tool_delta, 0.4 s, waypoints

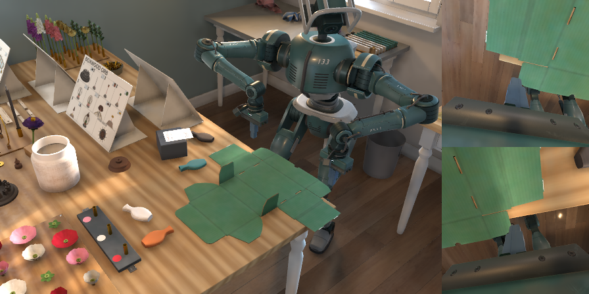R 137 1036 1569, 0 100 0, -65 1 76, 0. L 401 1034 1261, 0 100 0, -64 0 77, 0. Base. Camera 1109, 0 57 82, 100 0 0

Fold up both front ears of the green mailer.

R500498524 L501502524 B500500500
